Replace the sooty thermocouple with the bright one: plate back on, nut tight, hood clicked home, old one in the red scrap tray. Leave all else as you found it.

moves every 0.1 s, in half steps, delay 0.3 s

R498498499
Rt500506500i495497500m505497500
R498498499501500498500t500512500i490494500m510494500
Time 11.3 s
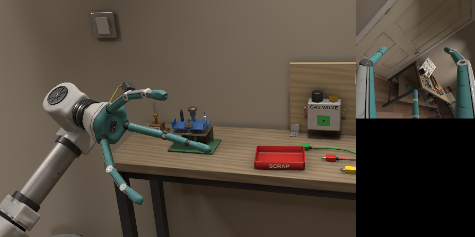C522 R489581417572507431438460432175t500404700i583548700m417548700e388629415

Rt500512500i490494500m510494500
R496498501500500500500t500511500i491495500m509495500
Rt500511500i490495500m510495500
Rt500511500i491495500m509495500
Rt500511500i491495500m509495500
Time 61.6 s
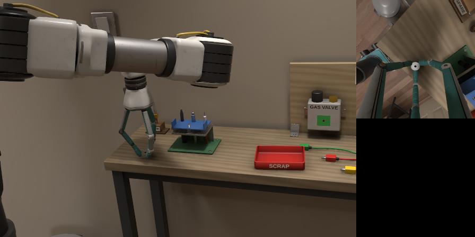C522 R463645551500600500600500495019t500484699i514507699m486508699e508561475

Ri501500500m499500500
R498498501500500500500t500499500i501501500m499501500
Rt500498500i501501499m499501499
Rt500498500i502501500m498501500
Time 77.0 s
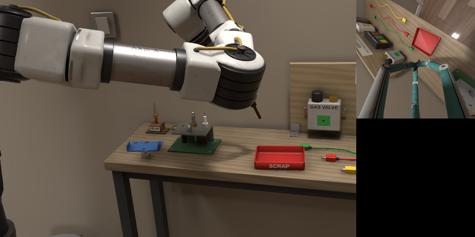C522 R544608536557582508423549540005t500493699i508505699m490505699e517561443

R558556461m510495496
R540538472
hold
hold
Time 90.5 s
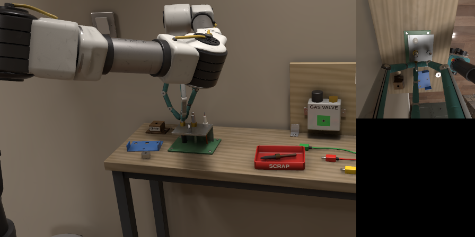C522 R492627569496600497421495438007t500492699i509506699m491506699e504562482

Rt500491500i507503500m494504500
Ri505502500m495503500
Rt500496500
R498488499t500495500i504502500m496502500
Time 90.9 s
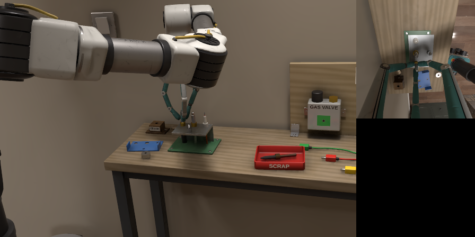C522 R492627569496600497422495438017t500487699i513508699m487508699e504562482

R498468499t500490500i508505500m492504500
R496448499501498498500t500486500i512507500m488507500
R492434500503496497500t500484500i514508500m486508500
R481434499512488492500t500483500i515509500m485509500
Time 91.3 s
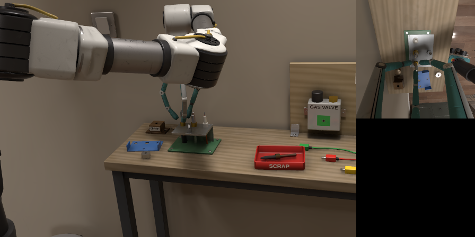C522 R492626568496600497422495438030t500479699i518511699m482511699e504561482

R468442498525478485500t500483500i515509500m485509500
R456458498535468478500t500483500i515509500m485509500e527504447
R447472496541462474500t500484500i515509500m485509500e527516439
R443488497545458473500t500484500i515509500m485508500
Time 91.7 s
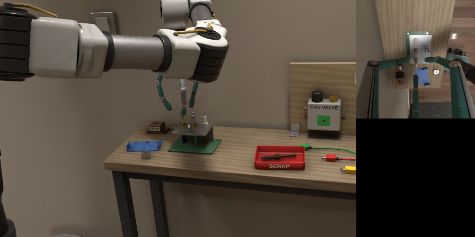C522 R491617569498600501424499435072t500457699i536521699m464521699e506558480

R443496497545458473500t500486500i514508500m486507500
R445500496545458473500
R445504496545458473500i504502500
R443508497545458473500m499501500
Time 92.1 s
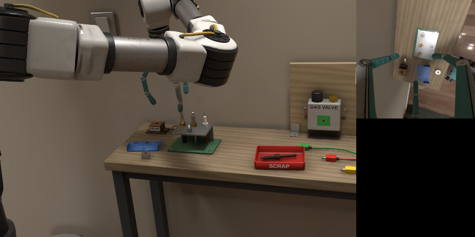C522 R484613570510597524440525424117t500435699i556533699m444532700e511560471

R441516497545458473500
R437534498543460474500
R435558499539462477500
R436580501530470481500
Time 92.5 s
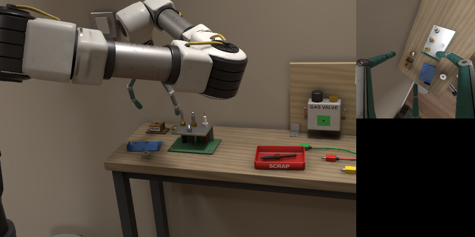C522 R477613571515586549463551422130t500429699i562536699m438535699e513564460

R445592503
R455590504509492495500
R466578503e481540497
R476556502e487526499
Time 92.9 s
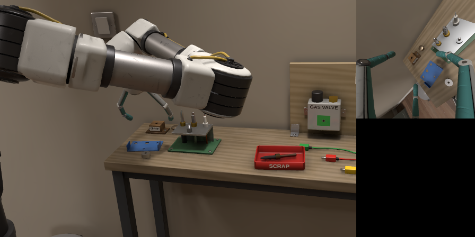C522 R467622573514572568485569429130t500429699i562536699m438536700e512572453

R485532500
hold
hold
hold
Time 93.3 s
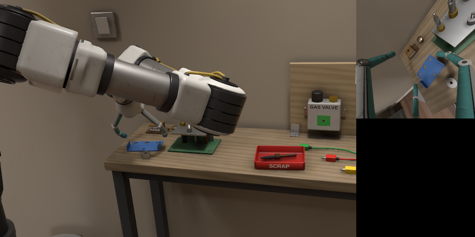C522 R462634573513570570487571431130t500429699i562536699m438536700e509578454

hold
R496510499
R496520499
R496528499502498499500
R498526499
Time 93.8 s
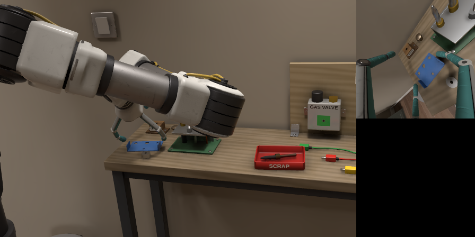C522 R462635573513570570487571431130t500429699i562536699m438536700e509578454

R498518499
R498510499500500500500
hold
hold
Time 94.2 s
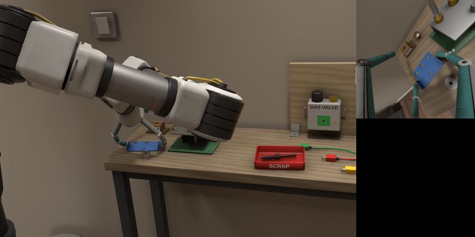C522 R462639573512570570488572431130t500429699i562536699m438536700e508580453

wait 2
Ri488493501m512493501
hold
Ri489494500m511494500
Ri489495500m510495500
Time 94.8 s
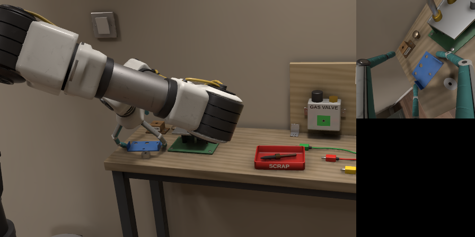C522 R462640573512570570488571431129t500429699i562536700m438535700e508581453

Ri488495500m511496500
hold
Ri489497500m511498500
Ri489498500
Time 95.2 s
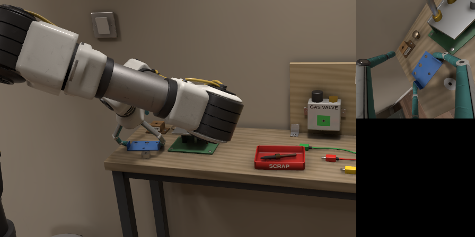C522 R462640573512570570488571431117t500429699i554529700m445529700e508581453

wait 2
R498470501
R498438501
R498400501e521454509
R498374499e524442512
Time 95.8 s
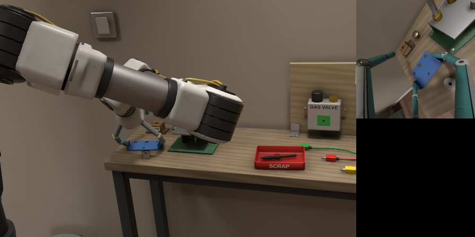C522 R462640573512570570488571431116t500429699i554529700m445529700e508580453

R501358498e526434513
R511356495500502500500e525434508
R542382486502508499500e526442482
R578416475502516499500e527450453
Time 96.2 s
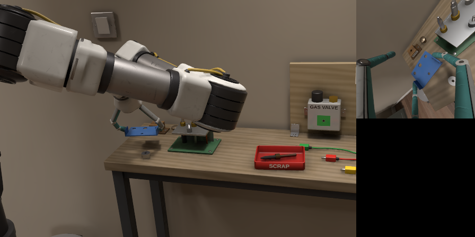C522 R462622573512570570488571431116t500429699i554529700m445529700e511573455

R611456466504522499500e525462425
R626484461504524499500e523470409
R628500461504520499500
R620506463501514498500
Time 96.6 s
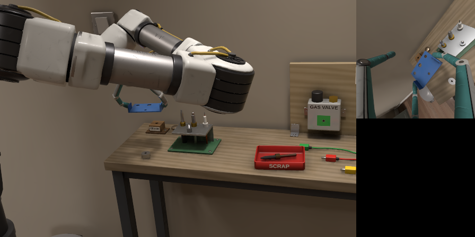C522 R472607571517569570483572433116t500429699i554529700m445529700e515565451

R604506470
R581504476499504498500
R550502484
hold
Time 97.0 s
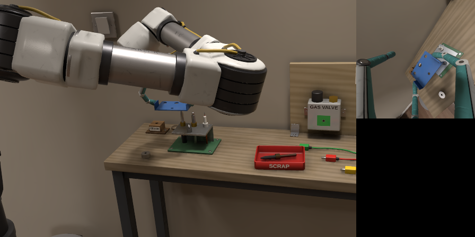C522 R492608565524568569478573436116t500429699i554529700m445529700e518561437

hold
hold
hold
R498508499500504500500
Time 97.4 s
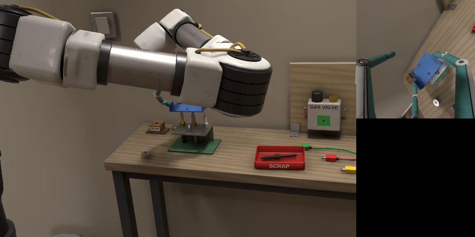C522 R499608563524568569477573436116t500429699i554529700m445529700e518559432

R498518499499506502500
R498526499
R498528499499504502500
R498528499
R496528499
